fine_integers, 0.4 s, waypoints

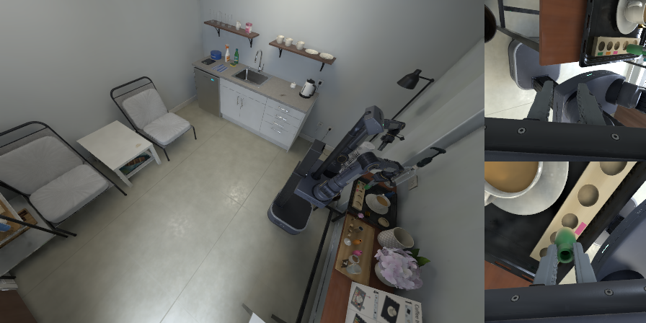R 337 46 1142, 0 -1 -100, -78 -63 0, 19. L 321 418 1215, 0 -57 -82, 0 -82 57, 31. Base. Camera -259 -1094 2167, -27 55 -79, 83 54 9
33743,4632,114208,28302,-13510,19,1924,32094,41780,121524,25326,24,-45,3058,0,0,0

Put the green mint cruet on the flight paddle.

33381,12017,110552,28463,-13322,63,0,32092,41802,121522,25322,22,-43,3058,6,7,-3
